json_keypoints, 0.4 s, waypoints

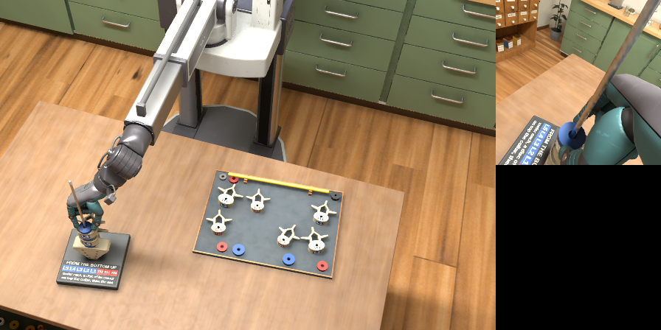R 852 -62 173, 33 6 -94, 19 -98 0, 13, tips 16 23 122, 16 69 123, 7 33 75, -8 30 69, -17 31 61. Base. Camera 1570 564 1615, -58 -15 -80, -29 96 3
{"arm": {"points": [812.2, -69.5, 285.8, 848.5, -46.0, 172.7, 854.7, -77.9, 172.8], "thumb": [15.7, 23.3, 122.0], "index": [15.5, 68.7, 122.7], "middle": [6.8, 33.1, 75.5], "ring": [-7.8, 29.5, 68.8], "little": [-16.7, 30.9, 60.9]}, "base": [0.0, 0.0, 0.000]}

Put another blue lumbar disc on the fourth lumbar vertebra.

{"arm": {"points": [811.8, -69.7, 287.4, 847.9, -45.7, 174.2, 854.3, -78.8, 174.3], "thumb": [15.7, 22.4, 122.0], "index": [15.5, 69.7, 122.7], "middle": [6.8, 32.9, 76.0], "little": [-17.2, 30.9, 60.5]}, "base": [0.5, -0.1, 0.000]}
